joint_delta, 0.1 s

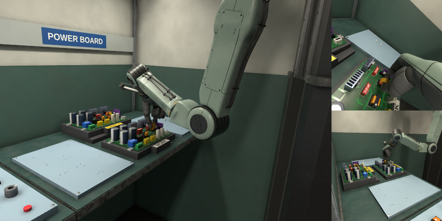R joints 27 5 110 -38 -104 67, 419 -303 66, 0 0 -100, -29 -96 0, 2, tips 19 42 148, 21 71 150, 8 54 76, -13 52 68. Torso joints 668. Camera 93 596 370, 27 -93 -24, -96 -29 4

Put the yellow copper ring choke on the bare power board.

R497507485492485530498t502518494i503483494m500500500r500500500
